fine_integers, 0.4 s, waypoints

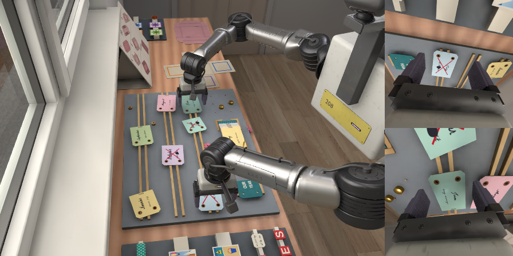R 425 -428 64, 0 0 -100, 98 -19 0, 88. L 563 71 114, 0 0 -100, 97 -26 0, 88. Base. Camera 862 577 894, -30 -68 -66, -92 38 3
42457,-42822,6436,24210,19994,-15,8806,56255,7066,11424,24855,19146,-37,8836,0,0,0

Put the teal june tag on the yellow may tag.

42226,-42813,3454,24296,19889,-24,8806,56316,7004,11432,24844,19146,-1,8836,1,-2,-1
